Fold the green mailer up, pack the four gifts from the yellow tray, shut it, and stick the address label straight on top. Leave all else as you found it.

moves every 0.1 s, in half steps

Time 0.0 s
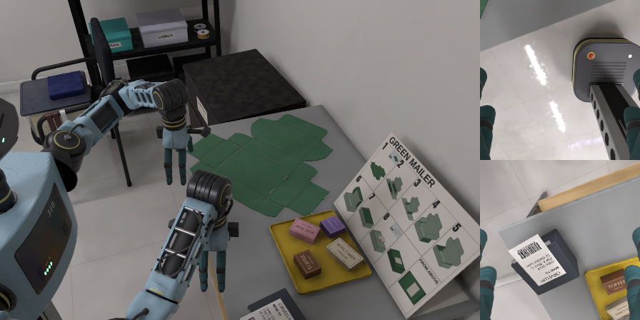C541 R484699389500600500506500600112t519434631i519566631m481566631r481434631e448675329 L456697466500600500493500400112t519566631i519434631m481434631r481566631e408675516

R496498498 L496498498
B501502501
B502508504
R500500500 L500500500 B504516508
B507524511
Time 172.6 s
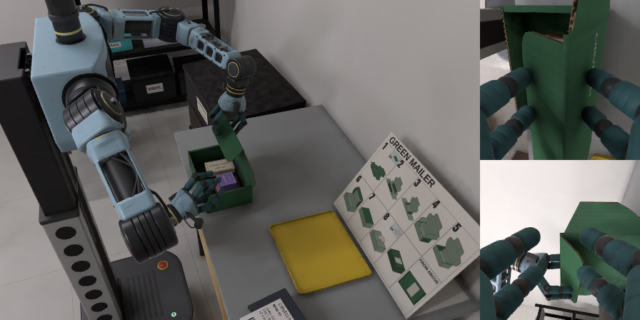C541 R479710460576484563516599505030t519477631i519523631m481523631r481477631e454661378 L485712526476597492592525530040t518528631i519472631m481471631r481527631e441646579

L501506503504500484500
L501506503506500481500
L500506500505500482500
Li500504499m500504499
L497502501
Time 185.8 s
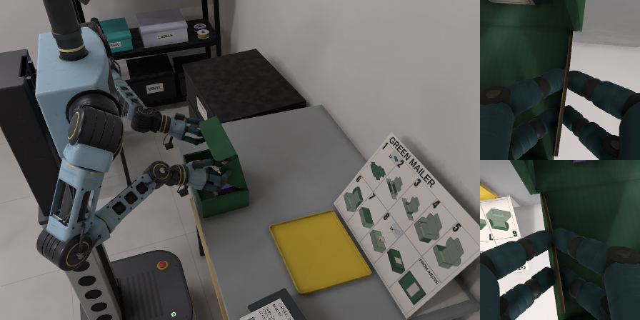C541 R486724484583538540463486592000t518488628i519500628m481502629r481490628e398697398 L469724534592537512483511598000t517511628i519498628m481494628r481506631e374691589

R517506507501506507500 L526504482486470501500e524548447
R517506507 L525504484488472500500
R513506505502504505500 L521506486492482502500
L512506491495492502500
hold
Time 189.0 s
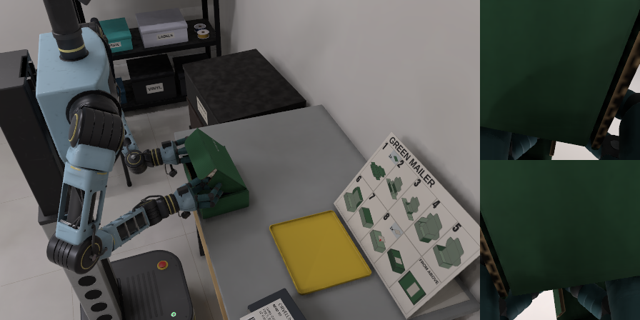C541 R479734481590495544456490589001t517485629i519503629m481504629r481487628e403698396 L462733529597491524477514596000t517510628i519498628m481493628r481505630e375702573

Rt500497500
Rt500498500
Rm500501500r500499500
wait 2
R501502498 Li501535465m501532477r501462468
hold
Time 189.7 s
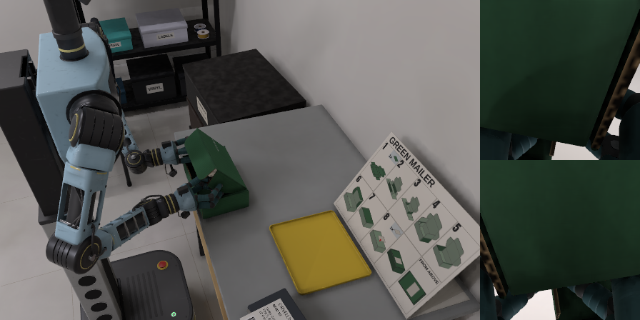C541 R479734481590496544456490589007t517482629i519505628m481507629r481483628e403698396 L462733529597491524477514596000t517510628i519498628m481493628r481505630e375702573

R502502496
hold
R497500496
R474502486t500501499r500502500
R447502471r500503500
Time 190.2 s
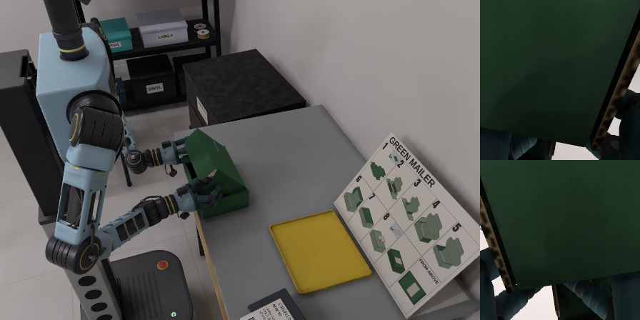C541 R477734480590496544455490589008t517481629i519505628m481507629r481484628e403697395 L462733529597491524477514596000t517510628i519498628m481493628r481505630e375702573

R430504461t500502499 Lm501532477r501462469
R425504459t500494501i500513501m500513501r500496500e473468469 Li501536464m501532477r501462469
R433500452t501479503i500530503m500528502r500479502
R451496439t501476503i500534502m500532502r500474502
R491486417t501483502i500526501
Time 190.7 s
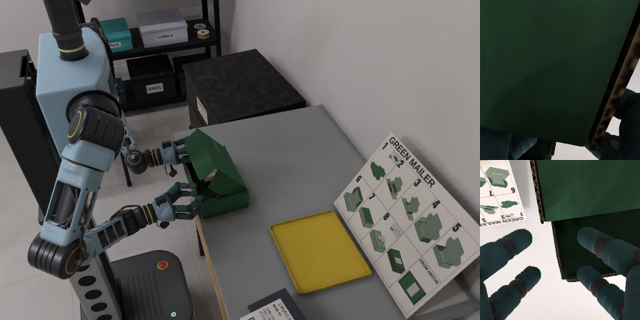C541 R462734470589497545455490589045t518466631i519527631m481528631r481470631e398690387 L462733529597491524477514596000t517511628i519498628m481493628r481505630e375702573

R532476401501502498500
R574468415498510499500t500498500m500506500
R608466445497518501500t500499500i500503500
R635466483494528503500r500498500 Li501536464m501532477r501462469
R653464513490534506500m500501500e485556556 Li501536463m501532477r501462469
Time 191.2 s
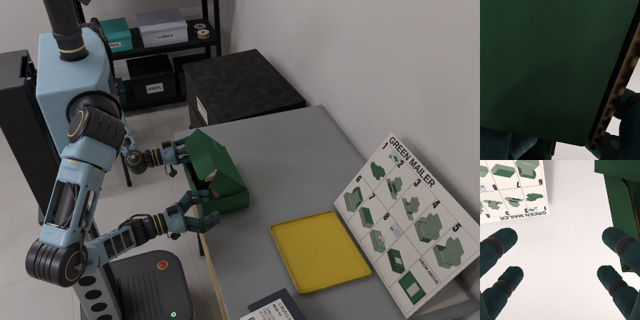C541 R478728455593498537463492592067t518459631i519541631m481541631r481459631e404683379 L462733528597491524477514596000t517511628i519498628m481493628r481505630e375702573

R658460537484534512500 Li501536463m501532477r501462469
R655454551480528519500 Li501536463m501532477r501462469
R641446568473516528500e518586617 Li501536463m501532477r501462469
R625438584464504537500e580574594 Li501536463m501532477r501462469
R598434604449486547500e647554565 Li501536463m501532477r501462469
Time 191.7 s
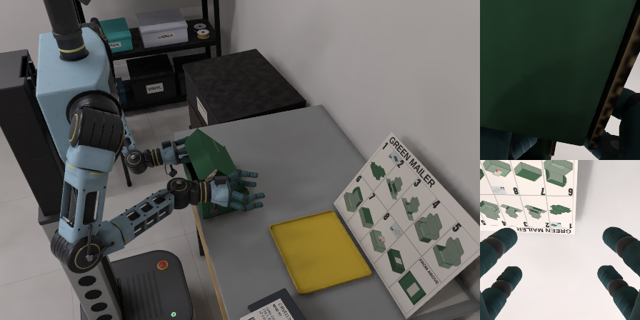C541 R511719465597516517482505598067t518458631i519542631m481542631r481458631e406701400 L462733528597491524477514596000t517511628i519498628m481493628r481505630e375702573

R569436620432466558500 Li501536463m501532477r501462470
R525442616420446563500 Li501536463m501532478r501462470
R485448601413434562500 Li501536462m501532477r501462469
R450456578413426559500 Li501536463m501532478r501462470
R432462556415422558500 Li501536462m502532477r501462469
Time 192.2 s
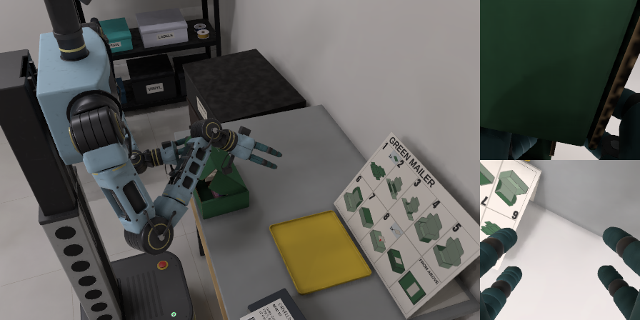C541 R515708488572566522442540571067t518458631i519542631m481542631r481458631e445703414 L462733528597491524477514596000t517511628i519498628m481493628r481505630e375702573

R422470539424424559500 Li501536462m502532477r501462470
R417476530435430556500e597452572 Li501536462m502532477r501462470
R412480527443432558500e628404534 Li501536462m502532477r501462470
R398484528447428567500e642366516 Li501536462m502532477r501463470
R384488528452426579500e624356527 Li501536462m502532477r502463470
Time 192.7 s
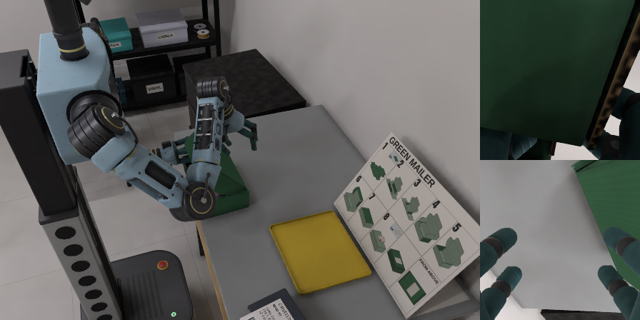C541 R495704497527596509404527507067t518458631i519542631m481542631r481458631e472687425 L462733528597491524477514596000t517511628i519498628m481493628r481505630e375702573

R370492541464428590500e585382553 Li501536462m502532477r502463470
R376492548477440588500e550416566 Lt500478486i501536462m502532477r502463470
R415492538488464560500e525452550 Li501536461m502532477r502463470
R460494519497484530500e510478524 Li501536462m502532478r502463471
Li501536462m502532478r502463471
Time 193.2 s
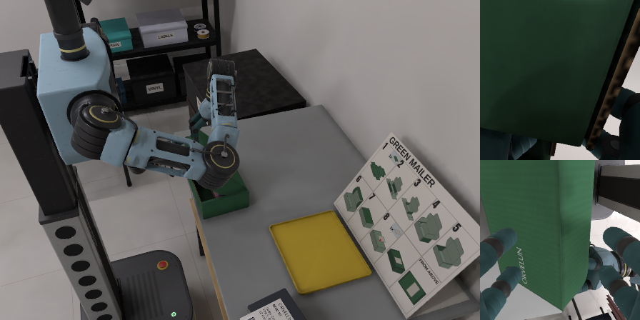C541 R473703504477597491408476468067t518458631i519542631m481542631r481458631e483670435 L462733529597491524478514596000t517511628i519499628m481493628r481505630e375702573

Li501536462m502532477r502463471
Li501536462m502532478r502463471
Li501536462m502532478r502463471
Li501536462m502532478r502463471
R502500496 Li501536462m502532478r502463471
R504502497 Li501536462m502532478r502463471
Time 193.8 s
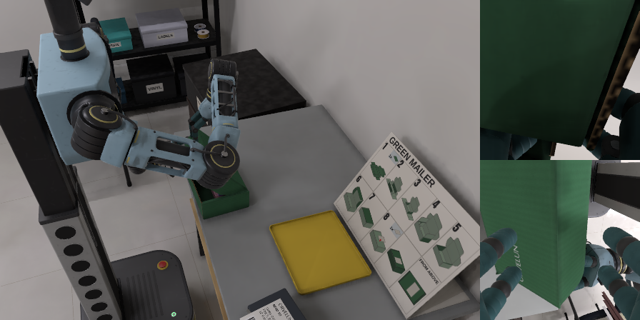C541 R472703504476597492409474468067t518458631i519542631m481542631r481458631e483670435 L462733529597491524478514596000t517511628i519499628m481493628r481505630e375702573

Li501536461m502532477r502463471
R501500498 Li501536461m502532477r502463471
Li501536461m502532477r502463471
Li501536461m502531477r502463471
Li501536461m502531477r502463471
R495514497e500498496 Li501536461m502531477r502463471
R488534493499500497500e502496488 Lt501479488i501534466m502529481r501466475
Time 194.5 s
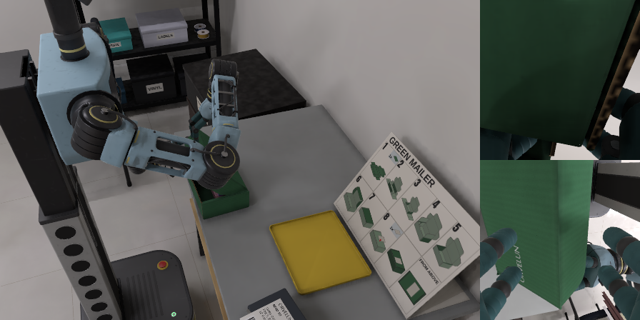C541 R473703504476597492409475468067t518458631i519542631m481542631r481458631e483670435 L462733529597491524478514596000t517511628i519499628m481493628r481505630e375702573

R482550490500500496500e504492480 Lt501490495i501518487m501514493r501483491
R481558489501500494500e505492478 Lt500501500i500499500m500499500r500501500
R482552490503500495500e502496483 Lt500503500i500497500m500497500r500503500
R486544492 L502506501499500502500t500504500i500496500m500496500r500504500
R491528495502500496500 L501502503501500498500t501507501i500487501m500493501r500512500
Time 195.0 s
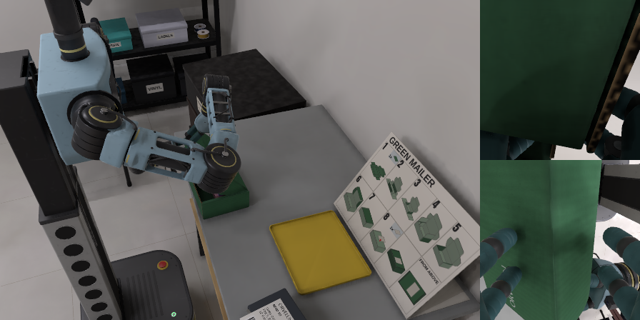C541 R469714503479598492408478468067t518458631i519542631m481542631r481458631e484669431 L462734528597492524478514596001t517513628i519496629m481490629r481508631e375702573

R493514496 Lt501510503i500486502m500492502r500514500
L497498501500500496500t502509503i500488502m500493502r500511500
L498500499500500496500t501502502r500505501
Rr500501501 L498500499500500496500t501497501i500496501m500497501
R497504496500500500500 L498500499502500496500r500499500
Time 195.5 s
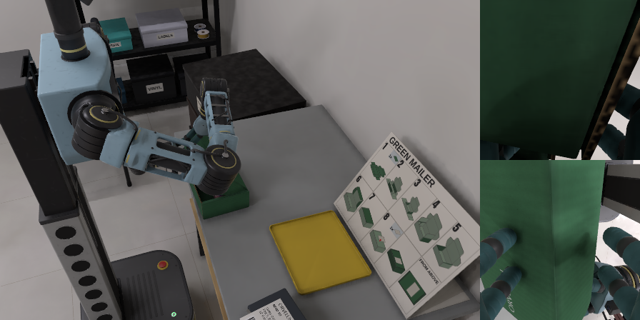C541 R469717502481598493408480467068t518458631i519542631m481542631r481457631e484670430 L463734529597489524478515596024t518522631i519482631m481482631r481521631e375702573

L480502496t500498500r500499500
R495504497501500498500 L454506488501500498500
Rr500501500 L432510483
Ri500498500m500498500r500499500 L422512480
R496504498500500500500i500495500m500495500 L420512483
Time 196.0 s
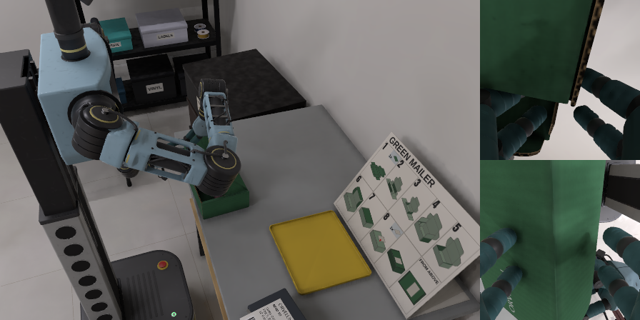C541 R468717502482598493407481467068t518458631i519542631m481542631r481458631e484670430 L453736527597488523478514597023t518520631i519480631m481481631r481520631e371702572

R496504498501500498500 L423508490t500497500i500502500m500502500r500497500
R496506498503500495500t500502500i500497500m500497500r500503500 L430498519t500496499i500505499m500505499r500494499
R496508498502500492500t500506500i500492500m500493500r500510500 L443484553t500489496i500516494m500516494r500483494
R496510498503500490500t500507499i500492499m500492499r500511499 L454472591t500483493i500526488m500526488r500474488e480444578
R496510498503500490500t500507499i500492499m500492499r500510499 L461462613t500502501i500498501m500497501r500503501
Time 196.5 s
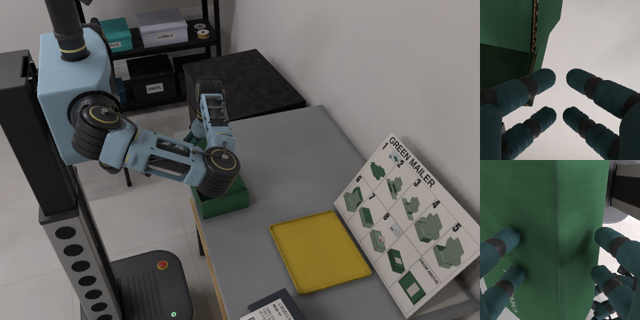C541 R468718502486599495407485467058t518461631i519535631m481535631r481460631e484670429 L440735531597488523479514597007t518512629i519489628m481489628r481510629e365696579

R498508499503500490500t500508500i500492499m500492499r500509499 L473468595
Rt500507500i500493499m500493499r500509499 L485480553
Rt500507500i500493499m500492499 Lm500494502
Rt500507499i500493499m500493499r500508499
Rm500494499
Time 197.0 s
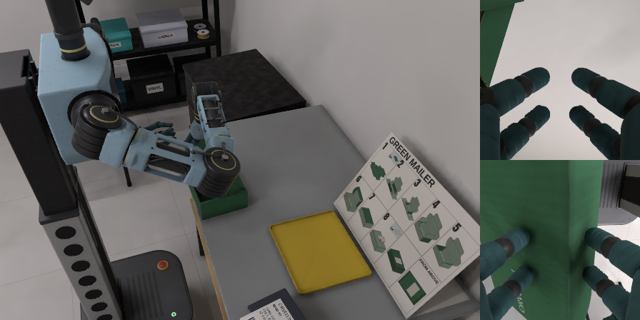C541 R468719502491600496406490467042t519468631i519527630m481528630r481469630e483670429 L435730546597488523479514597016t518517631i519484631m481483631r481516631e363688588

Rt500506499i500495499m500494499r500507499
Rt500504500i500497500m500496500r500505500
R496500498t500502500i500499500m500499500r500502500 L499498497
R496500495t500501500i500501500r500501500 L500498496
Rt500500501i500501500m500501500r500500501
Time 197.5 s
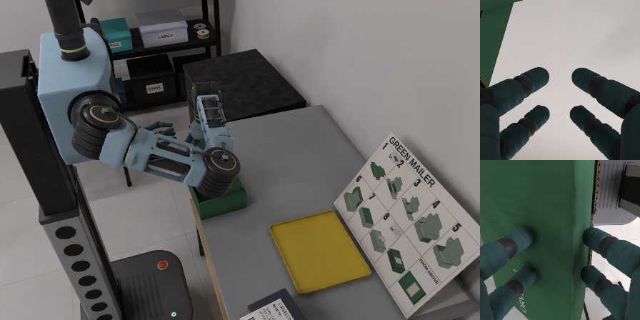C541 R468719502491600496406490467038t519471630i519525630m481526630r481471630e483670429 L435730546596488523478514597017t518517631i519484631m481483631r481517631e363688588

Rr500499500
Ri500501500m500501500
hold
Rt500500499i500501500m500501500
hold
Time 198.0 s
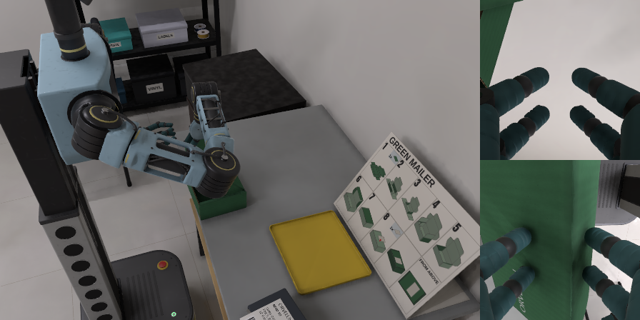C541 R468719502491600496406490467041t518470631i519527630m481528631r481469631e483670428 L436730546596488523478514597017t518517631i519484631m481483631r481517631e363688588

R496502498501500498500t500501500
R493506496505500491500t500500501
R489510494507498483500
R488512493508498477500
R488514493509500475500
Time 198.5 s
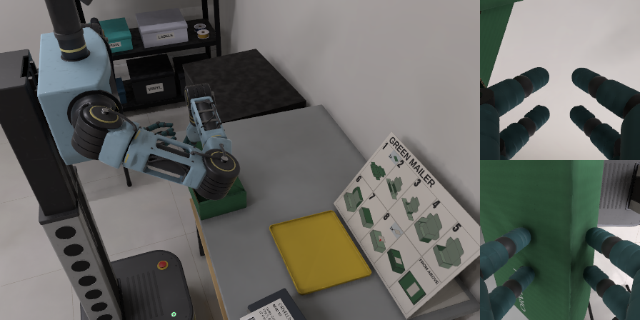C541 R467721502499600499406499466042t518469631i519528630m481528630r481469630e483671427 L436730545596488523478514597017t518517631i519484631m481483631r481517631e363688588

R485520494510500474500
R483524493511500472500
R482526492511500472500m500499500r500499500
R482526492510500474500i500499500r500499500
R487518495507500483500
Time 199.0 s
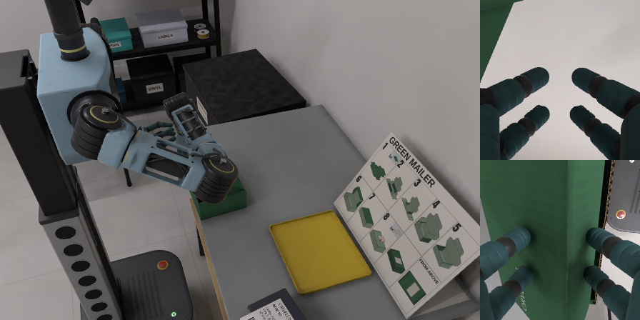C541 R464725500520598507408521467043t518469632i519528630m481528630r481469630e482673426 L436730545596488523478514597017t518517631i519484631m481483631r481517631e363688588

Rr500501500
Rr500501500
Rt500501499m500499500
hold
R496502498501500498500t500504499i500497500m500496500r500504500
R495508497503500490500t500507499i500492499m500492499r500509499
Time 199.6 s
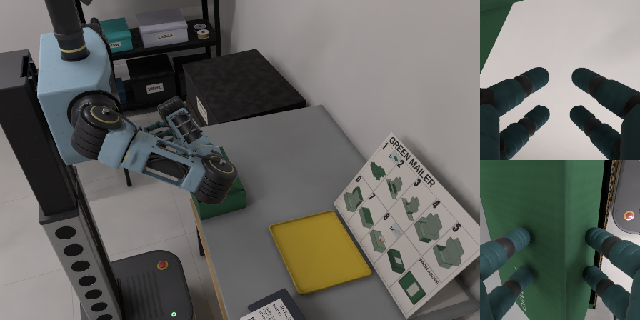C541 R463727500524597508409526467042t519469631i519527630m481527631r481469630e482673426 L436730545596488523478514597017t518517631i519484631m481483631r481517631e363688588

R493516496507500483500
R491520495509500480500i500494499 L498500499
R489522494510500478500t500503500i500497500m500497500r500504500
R488522493507500479500t500499500i500501500m500501500r500499500
R488524493506500481500t500498500i500502500m500502500r500498500
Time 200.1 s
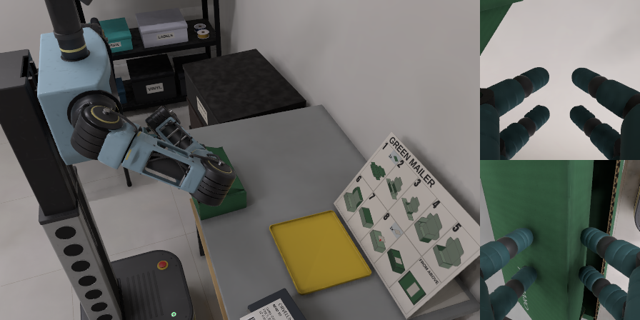C541 R462731500539591514414541469037t518471631i519524630m481525631r481471631e481676427 L436730546596488523478514597017t518517631i519484631m481483631r481517631e363688588

R489522494506500485500t500496500i500505500m500505500r500496500
R489520494504500489500t500495500i500506500m500506500r500495500
R491514495501500498500t500491500i500513500m500513500r500491500
R491508495499500506500t500491500r500491500
R493504496496500511500t500493500i500508500m500507500r500492500
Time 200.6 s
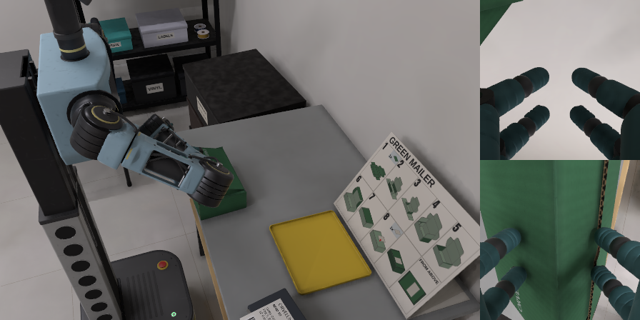C541 R460734499542589515416545470060t518460631i519536630m481537631r481461630e479678428 L436730546596488523478514597017t518517631i519484631m481483631r481517631e363688588

R493502496495500513500t500496500r500494500
R493502496495500513500i500501501r500497501
R491504495493500517500t500502501i500496501m500496501r500504501
R491506495491500525500t500508500i500490500m500490500r500512500
R493508496490500531500r500513500
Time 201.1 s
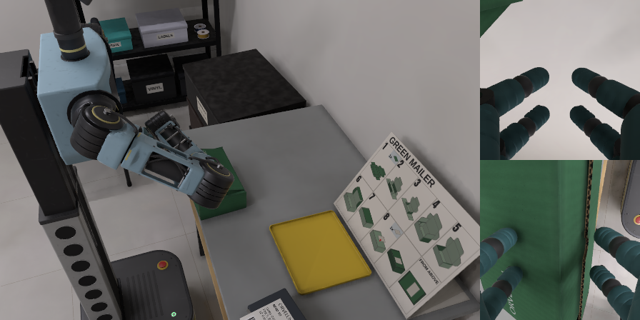C541 R458735498530595510411531468056t518460631i519533631m481532631r481461631e479678427 L436730546596488523478514597017t518517631i519484631m481483631r481517631e363688588

R495508497488500534500i500493499m500493499
R495508497489500533500t500507500i500493499m500493499r500511499
R495508497490500531500i500498500m500499500r500508499
R495508497490500526500t500505500i500498500m500498500r500509499
R498510499492500523500i500501500m500501500r500505500
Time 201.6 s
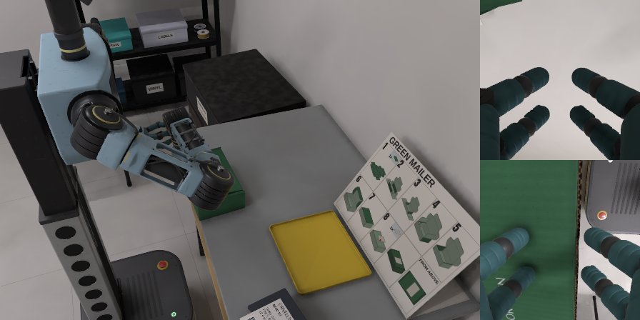C541 R457737498507600502406507466042t518468631i519527630m481526630r481470630e480677425 L436730546596488523478514597017t518517631i519484631m481483631r481517631e363688588

R498510499495500518500t500499500i500504500m500504500r500501500
R498512499496500511500t500497500i500505500m500506500r500497500
R499512497i500506500m500506500r500496500
R499512497498500504500t500497500i500505500m500505500r500495500
Rt500497501i500504501m500504501
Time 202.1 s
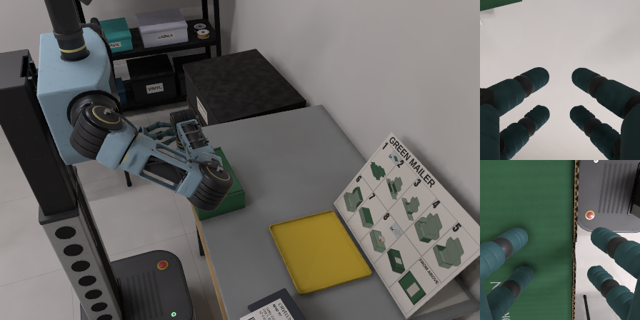C541 R457739498500600499406500466050t518467631i519533630m481533630r481468630e479678425 L435730546596488523478514597017t518517631i519484631m481483631r481517631e363688588

R499498497i500503501m500503501r500496501
R499482497t500497501i500503501m500503501
R501456498t500495500i500504500m500504500r500496500
R500432500r500497500
R498420499t500498500
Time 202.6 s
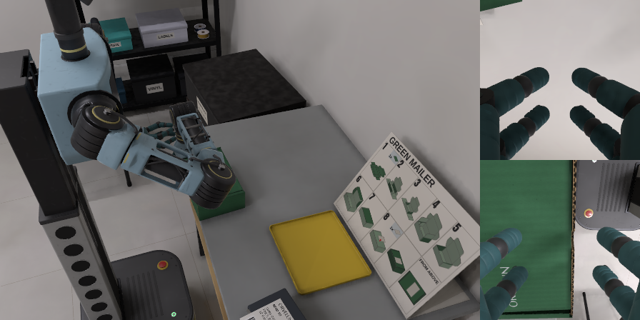C541 R457731498500600500406500466059t518462631i519537631m481537631r481463631e480676425 L436730546596488523478514597017t518517631i519484631m481483631r481517631e363688588

R498426499
R498452499
R498478499
hold
hold
hold
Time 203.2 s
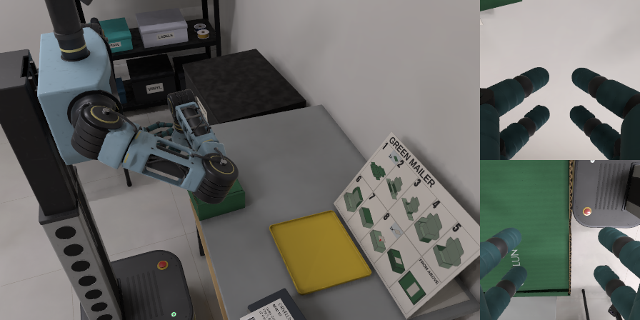C541 R457723498500600500406500466060t518462631i519538631m481538631r481462631e482673426 L436730546596488523478514597017t518517631i519484631m481483631r481517631e363688588

B499499500
B490493497
B476485494
B466478491
B462476490
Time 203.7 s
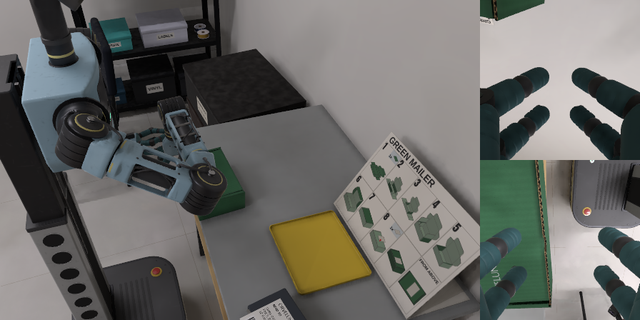C541 R449723486500600499405500468060t518462631i519538631m481538631r481462631e475673416 L429730534597488521480514597017t518517631i519484631m481483631r481517631e358688580

B466479491
B477486494
hold
hold
hold
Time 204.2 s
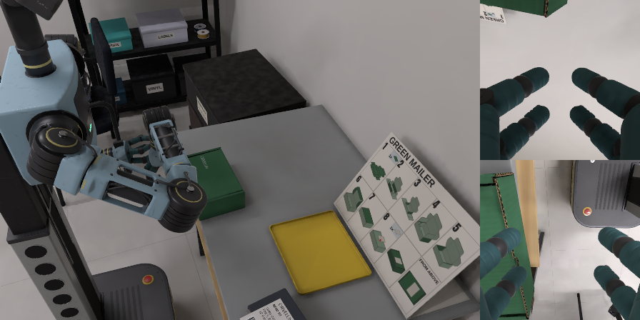C541 R443723479500600499405499469060t518462631i519538631m481538631r481462631e466673406 L424730527597488520482514597017t518517631i519484631m481483631r481517631e352688572

hold
hold
hold
hold
hold
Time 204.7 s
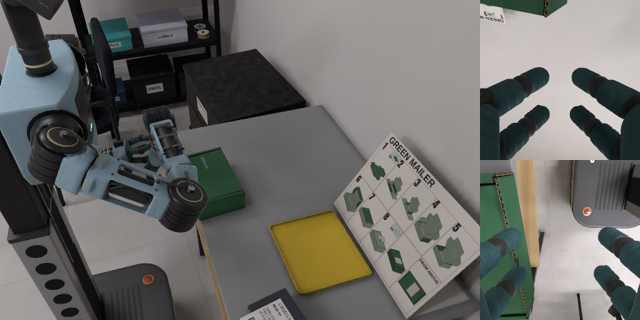C541 R443723478500600500405500469060t518462631i519538631m481538631r481462631e466673406 L423730527597488520482514597017t518517631i519484631m481483631r481517631e353688572

hold
hold
hold
hold
R509534496507490463500t500502500i500498500m500498500r500502500
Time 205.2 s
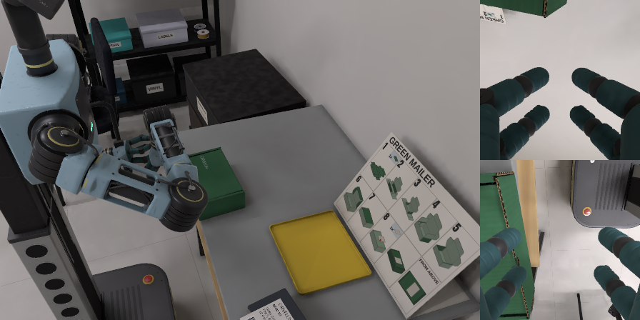C541 R443723478501600500405501469060t518462631i519538631m481538631r481462631e466673406 L423730527597488520482514597017t518517631i519484631m481483631r481517631e353688572

R518564496516482425500t500512500i500488500m500488500r500512500
R519560494530484400500
R516532493545494397500t500512499i500488500m500488500r500512500 L501502494t500506500i500493500m500494500r500507500
R515500476558508402500t500504499i500495499m500495499r500505499 L518518464504496505500t500516500i500483500m500484500r500516500
R516478454570520410500t500514496i500480494m500480494r500520494e471540477 L536538431509494512500
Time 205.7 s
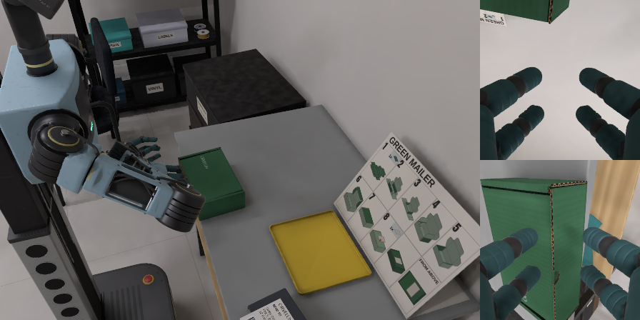C541 R450731477565572523432570477034t518475631i519525631m481525631r481475631e464676408 L425732524597489521480513597036t518526631i519475631m481475631r481525631e353690570

R525472418574528420500t500502500i500497500m500497500r500503500e454552429 L551554403512490516500i500489500
R532474383569532428500t500512496i500482494m500482494r500518494e436550383 L558560390513490518500m500495500
R535486357557526438500t500497501i500504502m500504502r500496502e424532351 L560560391513490518500
R535498346541516445500t500498501i500504502m500504502r500495502e418502341 L561556401511494517500
R532510342525506454500e416474342 L562550425507496513500
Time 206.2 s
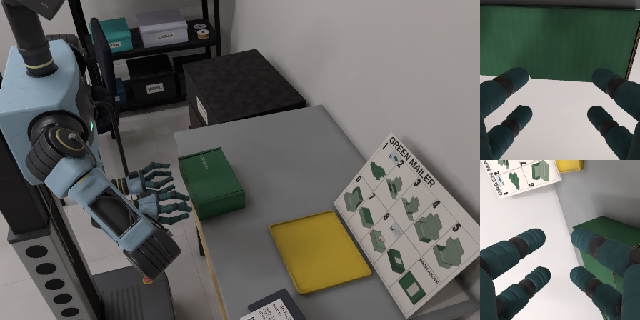C541 R458727450594520529473593523021t518480630i519518630m481518630r481482630e451684384 L438745502596497528472501596049t518533631i519467631m481467631r481533631e359705548

R532518342511496463500e414448353 L563540448
R535520341499490472500t500499501e414428366 L557528472
R537520342491486479500e425414388 L548518488
R538516343484484487500 L538510501
R542510345482484492500 L533504507
